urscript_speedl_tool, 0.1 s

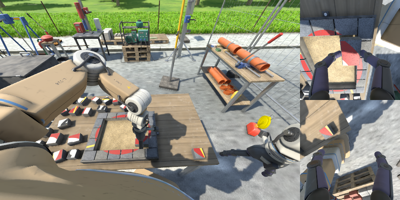R 379 477 90, 0 100 0, 88 0 -47, 126, tips 0 -74 146, 0 74 147. L -47 569 224, 0 100 0, 5 0 -100, 44, tips 0 33 146, 0 -28 147. Base. Camera 1483, 0 73 68, 100 0 0

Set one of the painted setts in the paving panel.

speedl(in_tool([0.000, 0.000, 0.000, 0.00, 0.00, 0.00]), a=5) # right
rq_move(0) # right
set_thumb([0.000, 0.000, 0.000]) # right
set_index([0.000, 0.000, 0.000]) # right
speedl(in_tool([-0.015, -0.008, 0.004, 0.00, 0.00, 0.00]), a=5) # left
rq_move(196) # left
set_thumb([0.000, 0.000, 0.000]) # left
set_index([0.000, 0.000, 0.000]) # left
set_base([0.000, 0.000, 0.00])
